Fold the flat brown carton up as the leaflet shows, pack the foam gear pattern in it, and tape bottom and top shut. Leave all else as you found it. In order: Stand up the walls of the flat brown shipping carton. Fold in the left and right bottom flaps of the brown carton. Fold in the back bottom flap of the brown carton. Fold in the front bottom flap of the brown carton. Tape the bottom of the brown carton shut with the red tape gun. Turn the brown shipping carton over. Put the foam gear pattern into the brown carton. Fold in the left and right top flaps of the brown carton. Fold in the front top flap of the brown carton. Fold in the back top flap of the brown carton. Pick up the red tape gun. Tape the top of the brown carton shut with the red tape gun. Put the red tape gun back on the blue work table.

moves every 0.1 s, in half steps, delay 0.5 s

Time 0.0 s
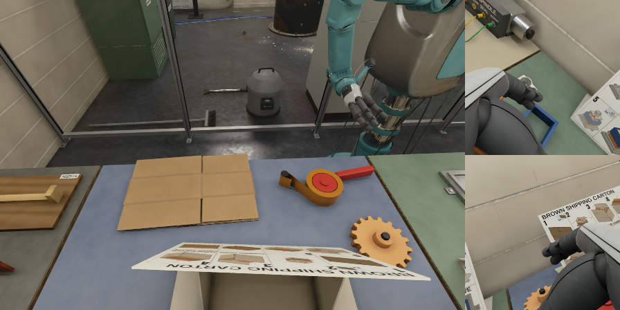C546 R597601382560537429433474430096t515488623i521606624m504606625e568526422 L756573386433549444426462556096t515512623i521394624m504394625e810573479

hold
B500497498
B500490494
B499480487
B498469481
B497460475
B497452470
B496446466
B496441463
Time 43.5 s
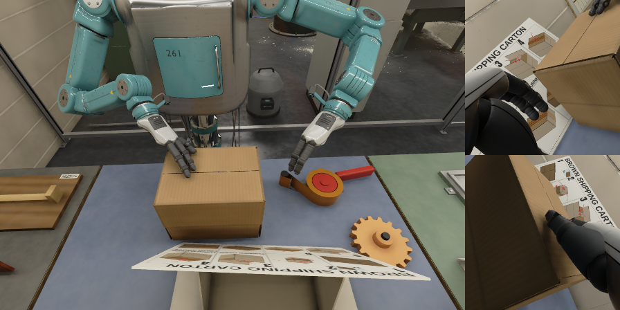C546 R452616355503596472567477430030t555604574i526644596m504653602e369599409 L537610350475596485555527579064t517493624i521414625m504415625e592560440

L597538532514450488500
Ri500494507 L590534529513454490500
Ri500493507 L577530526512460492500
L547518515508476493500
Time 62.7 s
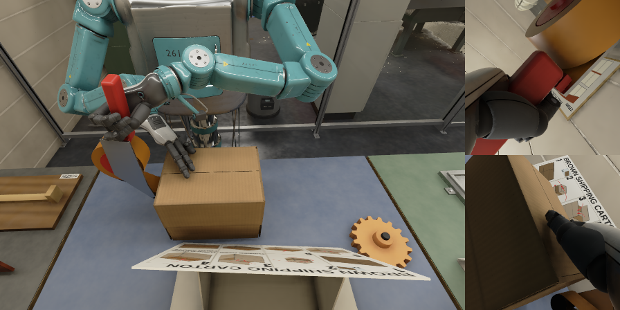C546 R451616355503596472567477429030t555604574i527644597m505654602e369599409 L441562323478504403597487478000t541427596i519469576m505459583e542568382

Ri500493507m500494506 L501500498
Rm500495505
Rm501497502
Rm501497502 L498500499504500498500
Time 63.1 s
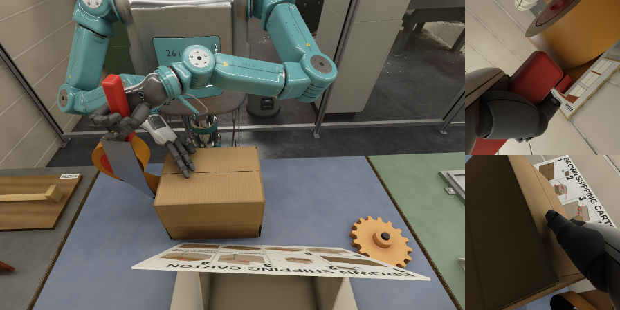C546 R451616355503596472567477429030t555604574i527644596m504654602e369599409 L441563323478504403597487478000t541427596i519469576m505459583e542569382

L498500499505500491500
Rm500496504 L497502500507500485500e501458483
L498502499507500482500
L498502499507500482500
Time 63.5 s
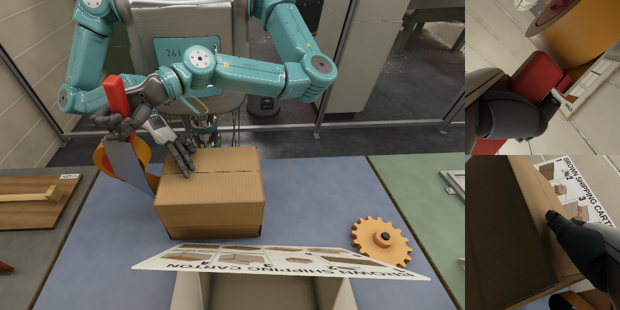C546 R451616354503596472567477429029t555604574i527643597m504653603e369599409 L441563323478504403597487478000t541427596i519469576m505459583e543569382

L500502500508500483500
L500502500507502488500
L501500498503502493500
Rm500496505 Lt494485485
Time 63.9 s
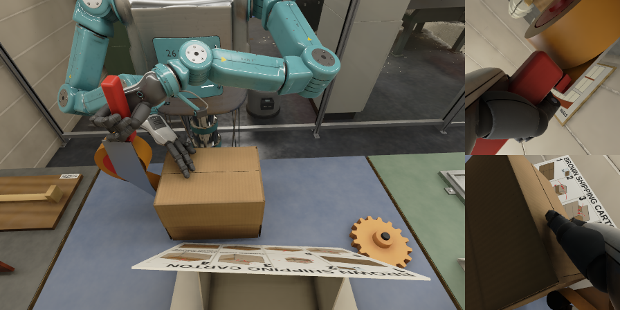C546 R451616354503596472567477429030t555604574i527644597m504653601e369599409 L441563323479508403595480477000t542427596i519469576m505459583e543564380

Lt493486486
hold
L506498499
Rm500497504 L510496500502502494500
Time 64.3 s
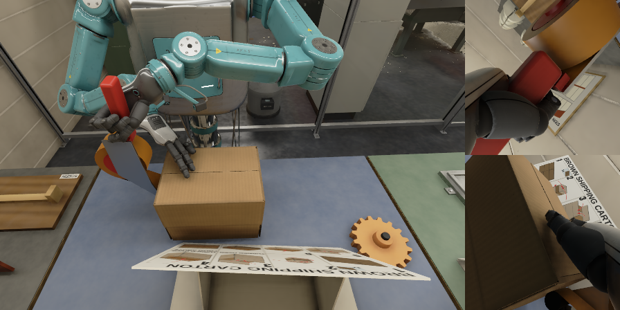C546 R451616355503596472567477429030t555604574i527644597m504653601e369599409 L441564323479513403593473476000t542427596i519469576m505459583e542558378

L517492501
L523490500502502501500
L531486499502502507500
Ri500493507 L534486499501502508500
L536484500500500510500
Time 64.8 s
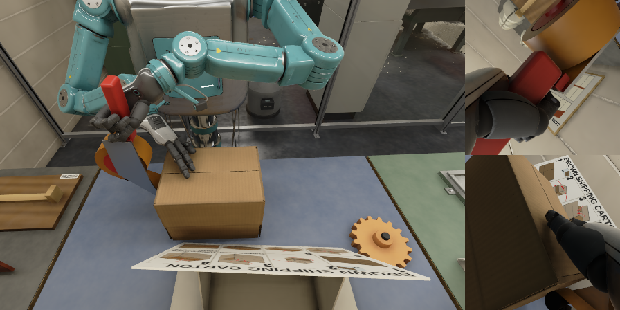C546 R451616355503596472567477429030t555604574i527643597m504653602e369599409 L441564323479513403593473476000t541427596i519469576m505459583e542557378

L536484500500500513500
L536486500500502513500
L536486500501502511500
L536484500501502511500
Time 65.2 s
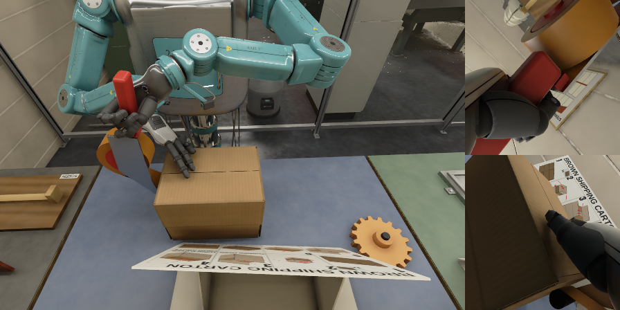C546 R451616355503596472567477429030t555604574i527643597m504653602e369599409 L446561323479512403594477476000t541427596i519470576m505459583e546558379

Rm500497503 L534484499501502511500
L536484500501502511500
L536484500500502510500
L536488500499502507500
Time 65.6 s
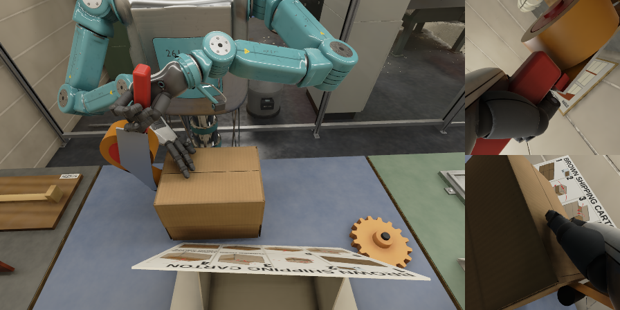C546 R451616355503596472567477429030t555604574i527643597m504653602e369599409 L453558323478509403597489477000t541427596i519470576m505459583e553562383

Ri500493508 L537490499501502506500
L538496500502502504500
L540502501500502503500
L541506500499502502500
